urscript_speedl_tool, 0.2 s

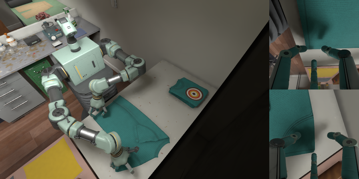R -95 844 148, 19 96 -20, -30 -14 -94, 84, tips 0 -50 147, 43 25 147, -43 25 147. L -301 841 466, -20 95 -23, 94 13 -30, 48, tips 0 32 147, 27 -16 147, -28 -16 147. Base. Camera 901, -4 78 62, 100 6 0

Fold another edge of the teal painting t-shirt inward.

speedl(in_tool([0.000, 0.000, 0.000, 0.00, 0.00, 0.00]), a=5) # right
rq_move(104) # right
set_thumb([0.000, 0.000, 0.000]) # right
set_index([0.000, 0.000, 0.000]) # right
set_middle([0.000, 0.000, 0.000]) # right
speedl(in_tool([-0.074, -0.033, 0.032, 0.03, 0.02, -0.01]), a=5) # left
rq_move(169) # left
set_thumb([0.000, 0.000, 0.000]) # left
set_index([0.000, 0.000, 0.000]) # left
set_middle([0.000, 0.000, 0.000]) # left
set_base([0.000, 0.000, 0.00])
